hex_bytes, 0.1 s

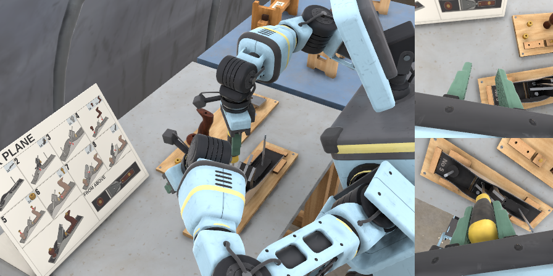R 65 832 993, 0 100 1, -20 -1 98, 29. L -68 845 872, -34 82 45, 79 -1 61, 38. Base. Camera 1025, 0 63 78, 100 0 0

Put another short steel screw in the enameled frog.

7FE8007ED8007FF90CFFF800800800800800800A6B800800800
